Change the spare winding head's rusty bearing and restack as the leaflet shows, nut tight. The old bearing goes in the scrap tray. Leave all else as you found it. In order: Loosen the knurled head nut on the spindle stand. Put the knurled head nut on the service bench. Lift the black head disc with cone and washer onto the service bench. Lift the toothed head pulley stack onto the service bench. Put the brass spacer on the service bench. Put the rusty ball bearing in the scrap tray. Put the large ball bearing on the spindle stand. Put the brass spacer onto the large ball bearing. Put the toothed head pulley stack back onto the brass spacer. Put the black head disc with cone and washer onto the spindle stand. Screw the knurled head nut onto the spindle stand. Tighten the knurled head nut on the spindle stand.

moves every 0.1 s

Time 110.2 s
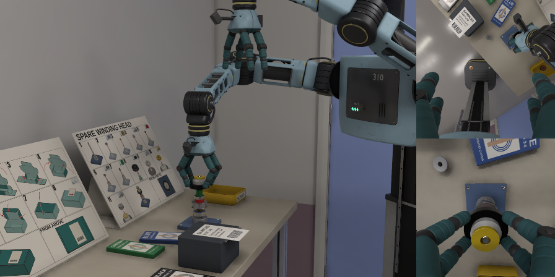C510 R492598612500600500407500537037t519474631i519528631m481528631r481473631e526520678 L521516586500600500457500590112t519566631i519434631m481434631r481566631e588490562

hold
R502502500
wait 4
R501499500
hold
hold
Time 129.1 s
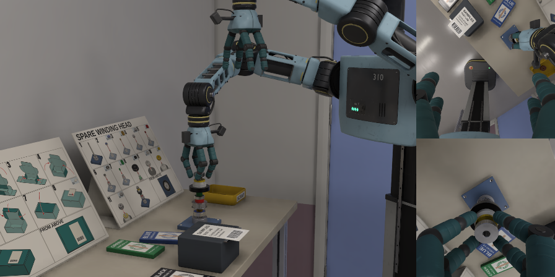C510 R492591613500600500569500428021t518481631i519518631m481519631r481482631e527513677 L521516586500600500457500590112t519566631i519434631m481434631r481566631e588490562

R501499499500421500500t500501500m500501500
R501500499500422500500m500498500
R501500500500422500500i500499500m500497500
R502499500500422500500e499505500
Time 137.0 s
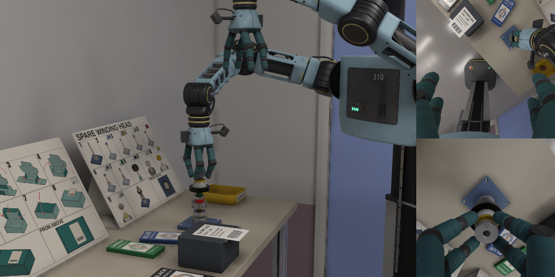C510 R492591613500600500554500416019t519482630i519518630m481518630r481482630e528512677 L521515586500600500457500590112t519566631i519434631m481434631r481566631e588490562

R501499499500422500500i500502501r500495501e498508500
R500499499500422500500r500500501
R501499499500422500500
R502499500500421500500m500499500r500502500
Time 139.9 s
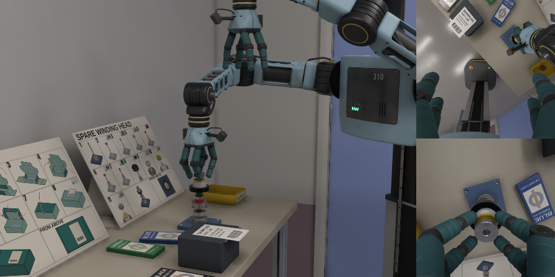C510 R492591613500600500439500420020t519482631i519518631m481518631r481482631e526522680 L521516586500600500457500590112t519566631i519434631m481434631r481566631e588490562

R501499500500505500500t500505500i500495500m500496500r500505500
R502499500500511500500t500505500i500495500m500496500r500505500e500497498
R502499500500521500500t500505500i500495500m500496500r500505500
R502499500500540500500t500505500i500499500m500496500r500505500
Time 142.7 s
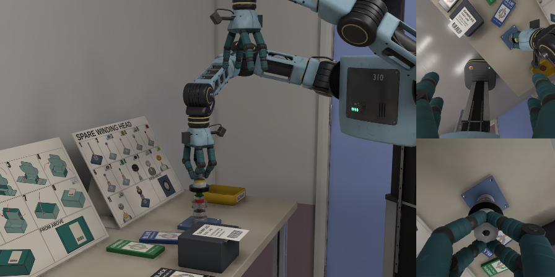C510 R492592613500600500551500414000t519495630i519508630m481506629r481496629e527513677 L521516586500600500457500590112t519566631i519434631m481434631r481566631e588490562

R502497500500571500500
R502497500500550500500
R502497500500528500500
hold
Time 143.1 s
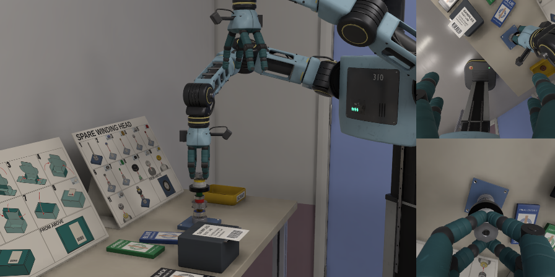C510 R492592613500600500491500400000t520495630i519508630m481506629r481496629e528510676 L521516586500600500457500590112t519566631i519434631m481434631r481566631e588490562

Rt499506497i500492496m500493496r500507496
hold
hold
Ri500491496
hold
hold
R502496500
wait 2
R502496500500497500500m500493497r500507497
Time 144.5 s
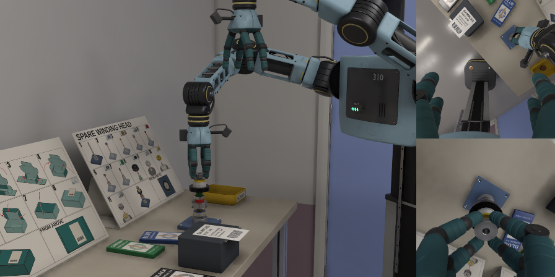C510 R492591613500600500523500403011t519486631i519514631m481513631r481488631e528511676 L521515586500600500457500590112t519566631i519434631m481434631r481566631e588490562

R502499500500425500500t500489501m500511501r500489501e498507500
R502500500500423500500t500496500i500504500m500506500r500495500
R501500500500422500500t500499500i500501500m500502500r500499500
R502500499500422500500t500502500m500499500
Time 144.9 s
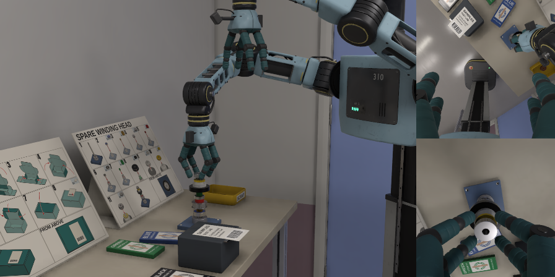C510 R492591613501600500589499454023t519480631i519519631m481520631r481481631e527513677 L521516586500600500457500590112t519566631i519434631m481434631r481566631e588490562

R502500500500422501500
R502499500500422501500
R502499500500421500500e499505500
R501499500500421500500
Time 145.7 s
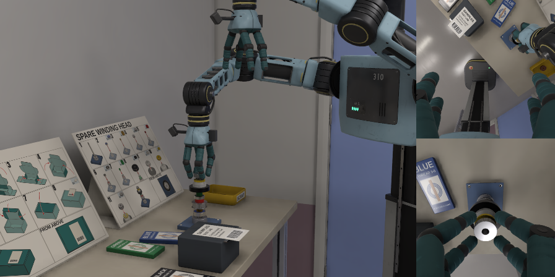C510 R492591613500600501529499596021t519481631i519519631m481519631r481481631e527518678 L521516586500600500457500590112t519566631i519434631m481434631r481566631e588490562

R502500500499422500500
R501499499499421500500
R501499499500421500500
R501499500500422500500
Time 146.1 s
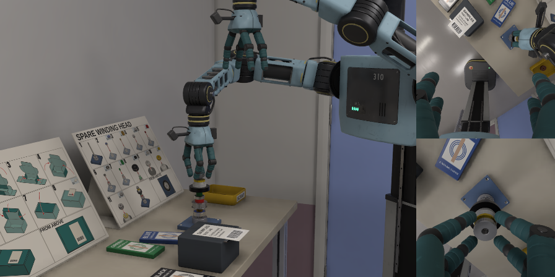C510 R492591613500600500445500583021t519481631i519519631m481519631r481481631e527519679 L521516586500600500457500590112t519566631i519434631m481434631r481566631e588490562

R502499500500422500500e500502500
R502499500500422500500
R502499500500421500500
R502499500500421500500
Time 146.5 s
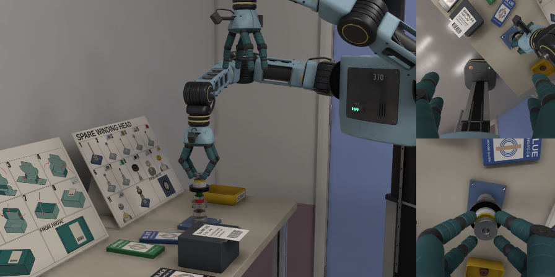C510 R492591613500600500401500511021t519481631i519519631m481519631r481481631e526520679 L521516586500600500457500590112t519566631i519434631m481434631r481566631e588490562

R501499500500422500500
R501499499500422500500
R501500500500426500500e499503498
R502499500500446500500
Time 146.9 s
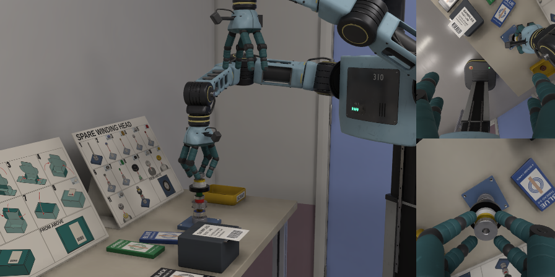C510 R492591613500600500426500433021t519481631i519519631m481519631r481481631e526522680 L521516586500600500457500590112t519566631i519434631m481434631r481566631e588490562

R502499500500469500500
hold
hold
hold
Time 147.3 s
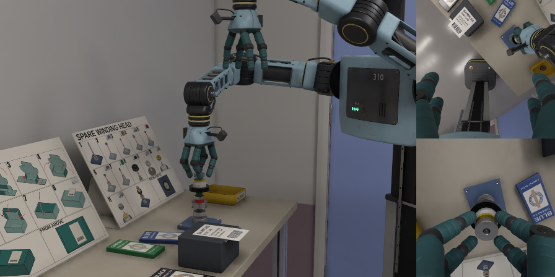C510 R492591613500600500439500420021t519481631i519519631m481519631r481481631e526521680 L521516586500600500457500590112t519566631i519434631m481434631r481566631e588490562

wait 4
R501501499
hold
hold
hold
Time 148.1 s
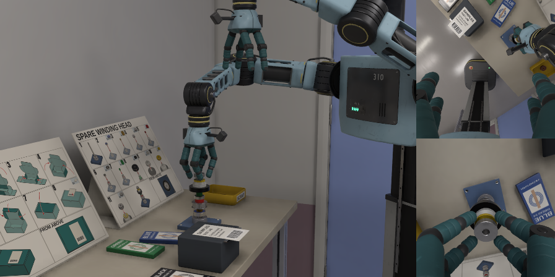C510 R492591613500600500439500421021t519481631i519519631m481519631r481481631e526522680 L521516586500600500457500590112t519566631i519434631m481434631r481566631e588490562

hold
R502499500500502500500t500505500i500495500m500495500r500505500
R502499500500504500500
R501499500500511500500t500505500i500495500m500495500r500505500
R501499500500519500500t500505500i500495500m500495500r500505500
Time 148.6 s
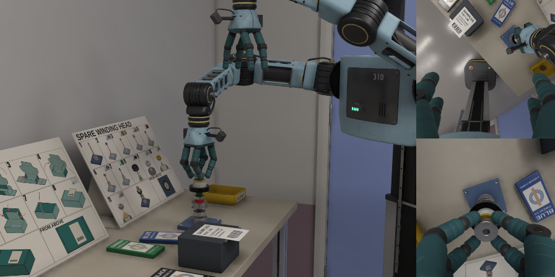C510 R492591613500600500434500425012t519486631i519514631m481514631r481486631e526522680 L521516586500600500457500590112t519566631i519434631m481434631r481566631e588490562

R501499500500535500500t500505500i500495500m500495500r500505500
R502499500500551500500t500505500i500495500m500495500r500505500
R502499500500562500500t500506500i500495500m500495500r500505500e500495497
R501499500500566500500t500501500i500495500m500497500r500505500
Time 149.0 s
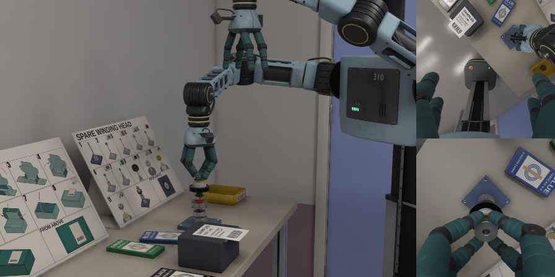C510 R492591613500600500404500471003t519491632i519511632m481510632r481490632e526521680 L521516586500600500457500590112t519566631i519434631m481434631r481566631e588490562

R501499500500568500500i500494500m500500499r500506500
R501500500500568500500t500504498i500496498m500495498r500504498
R501500500500569501500t500509496i500491495m500489495r500510495
R502500500501569501500t500513495i500485492m500483493r500515492
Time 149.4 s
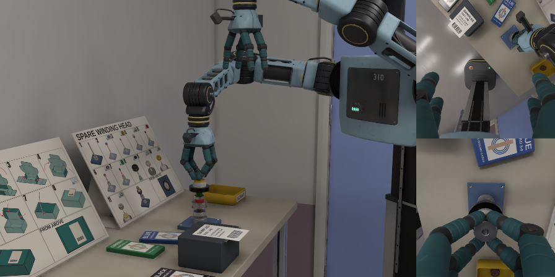C510 R492591613500600500411500545000t519493631i519508631m481507631r481493631e526520679 L521516586500600500457500590112t519566631i519434631m481434631r481566631e588490562

R502499500500569500500t500512494i500484491m500484492r500517491
R502499500500568500500e500495497
R502498500500568500500i500485493m500486493
R502498500500569500500t499510496
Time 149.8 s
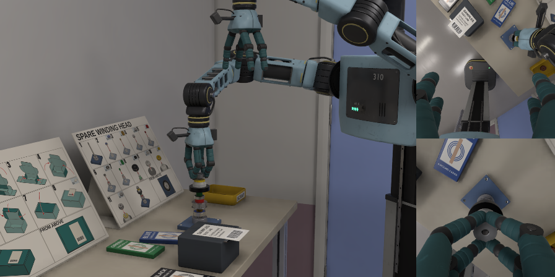C510 R492592613500600500467500594000t520494630i519507630m481505630r481495630e527519679 L521516586500600500457500590112t519566631i519434631m481434631r481566631e588490562

R501498500500569500500i500486493r500513493
R501498500500569500500
R501498500501569500500
R501498500501567500500e500494494
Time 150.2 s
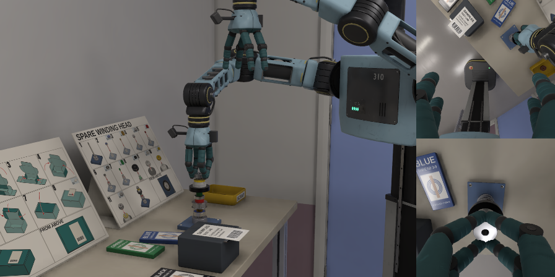C510 R492592613500600500542500591000t519494631i519507630m481505630r481495630e527518679 L521516586500600500457500590112t519566631i519434631m481434631r481566631e588490562

R501498500501557500500
R501498500500545500500
R501498500500536500500
R501498500500532500500
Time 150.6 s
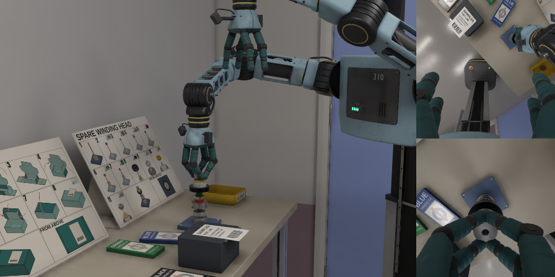C510 R492592612500600500581500558000t519494631i519507630m481505630r481495630e527516678 L521516586500600500457500590112t519566631i519434631m481434631r481566631e588490562

R501498501500530500500
R501498501500530500500
R501498501500530500500
R501498501500530500500
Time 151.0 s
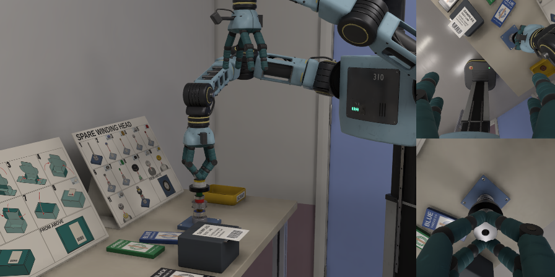C510 R492592612500600500595500532000t519495631i519507630m481505630r481495630e527516678 L521516586500600500457500590112t519566631i519434631m481434631r481566631e588490562

R501498501500530500500
R501498501500530500500
R501498501500529500500
R502498501500529500500
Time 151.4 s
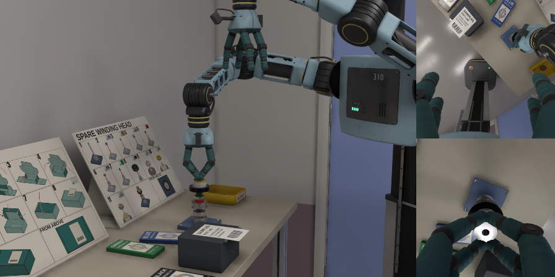C510 R492592612500600500600500495000t519495631i519507630m481505630r481496630e527516678 L521516586500600500457500590112t519566631i519434631m481434631r481566631e588490562

R502498501500530500500e500496496
R502498501500530500500
R502498501500530500500
R502498501500530500500
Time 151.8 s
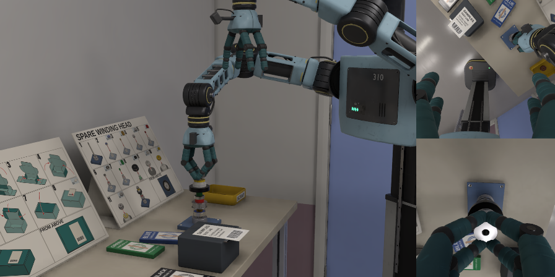C510 R492592612500600500593499462000t519495631i519507630m481505630r481496630e527514678 L521516586500600500457500590112t519566631i519434631m481434631r481566631e588490562

R502498501500530500500
R502498501500530500500
R502498501500529500500
R502498500500529500500
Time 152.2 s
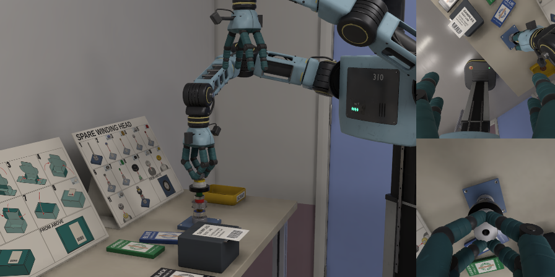C510 R492592612500600500578499437000t519494631i519507630m481506630r481496629e527514677 L521516586500600500457500590112t519566631i519434631m481434631r481566631e588490562

R502498500500530500500
R502498500500530500500
R502498500501530500500
R502498500501530501500t499511495m500484492r500510495e501494495
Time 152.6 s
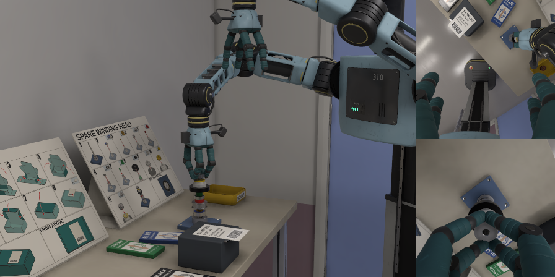C510 R492592613501600500550500413000t519494631i519506630m481507631r481498629e527513677 L521516586500600500457500590112t519566631i519434631m481434631r481566631e588490562

R502498500500531501500
R502498500500530501500
R502498500500525500500i500488494r500506496
R502499500500497500500i500488493r500507495
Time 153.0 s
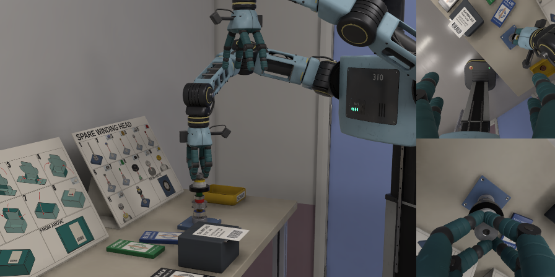C510 R492592613500600500524500403000t519493631i519504630m481511632r481504626e528512676 L521516586500600500457500590112t519566631i519434631m481434631r481566631e588490562

Rr500505497
hold
R501499500500497500500
hold
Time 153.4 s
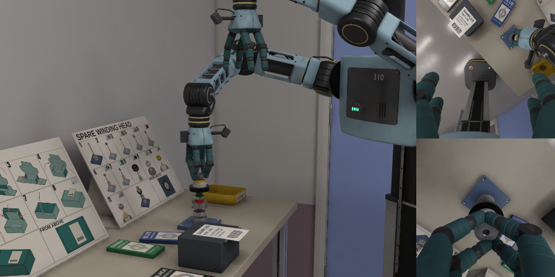C510 R492591613499600500534500406000t519494631i519505630m481509632r481502626e528512676 L521516586500600500457500590112t519566631i519434631m481434631r481566631e588490562

Rr500505498
Rt499502498i500496497m500491495r500496501
Rt499484500i500516501m500511499r500477505
Rt499471500i500531501m500526499r500462505
R501498500t499470500i500535502m500530500r500458505
R502492502i500531501r500454504
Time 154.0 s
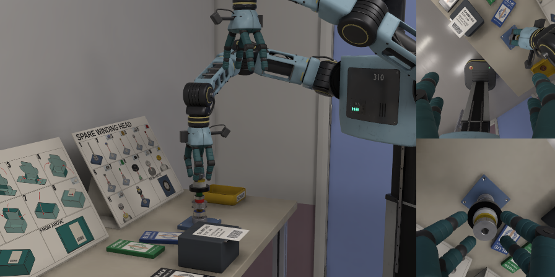C510 R492591612500600500534500406049t518466631i519531631m481531631r481472631e527512676 L521516586500600500457500590112t519566631i519434631m481434631r481566631e588490562

R503482501i500513500m500511500r500477500
R506465502t500498500i500504500r500494500
R512453504i500499500r500503500
R520445509
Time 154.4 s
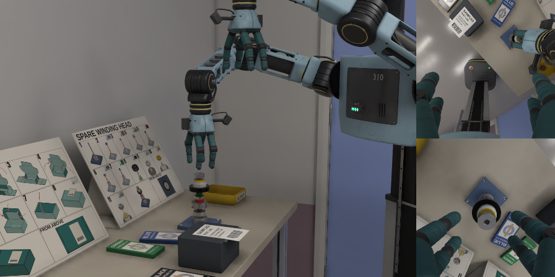C510 R494581614499600500534500406061t518462631i519539631m481538631r481460631e529509679 L521516586500600500457500590112t519566631i519434631m481434631r481566631e588490562

R526445512r500503500
R526452513i500499500
R521463511
R514476507
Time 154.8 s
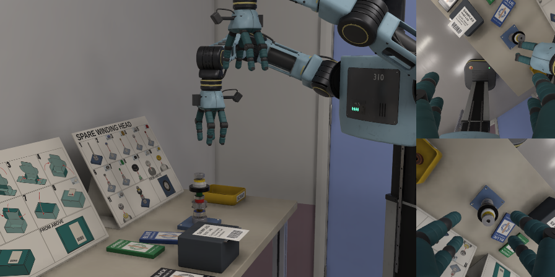C510 R501566617499600499534500406060t518462631i519538631m481538631r481461631e533503686 L521515586500600500457500590112t519566631i519434631m481434631r481566631e588490562

hold
hold
hold
hold
hold
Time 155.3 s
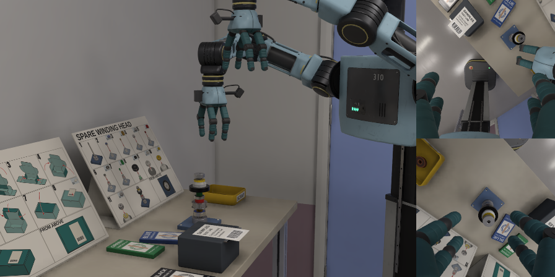C510 R502564618500600500534500406060t518462631i519538631m481538631r481461631e534502687 L521516586500600500457500590112t519566631i519434631m481434631r481566631e588490562

hold
hold
hold
hold
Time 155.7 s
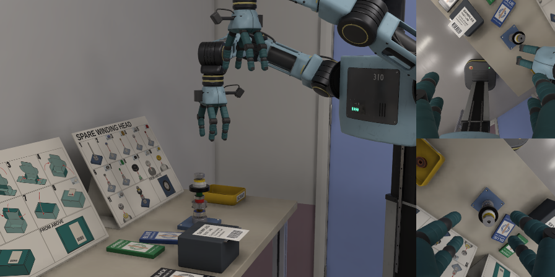C510 R502564618500600500534500406060t518462631i519538631m481538631r481461631e534502687 L521516586500600500457500590112t519566631i519434631m481434631r481566631e588490562

hold
hold
hold
hold
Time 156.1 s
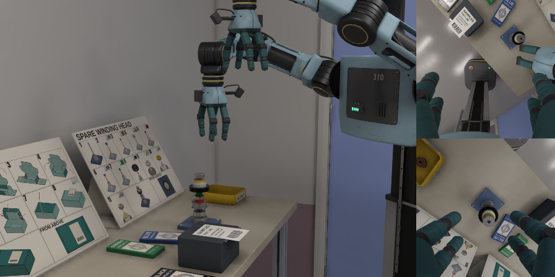C510 R502564618500600500534500406060t518462631i519538631m481538631r481461631e534502687 L521516586500600500457500590112t519566631i519434631m481434631r481566631e588490562

done
